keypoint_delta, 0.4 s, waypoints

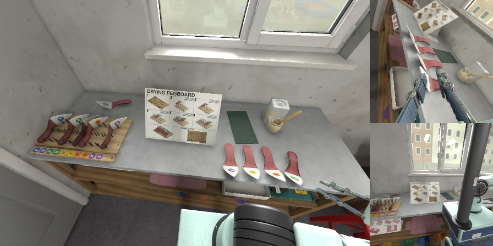R 582 650 210, -59 38 72, 24 -76 60, 27. Base. Head 6 49. Camera 763, 0 75 66, 100 0 0

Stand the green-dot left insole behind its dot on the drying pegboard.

R481558525500496503498503497 B500500500 E499500
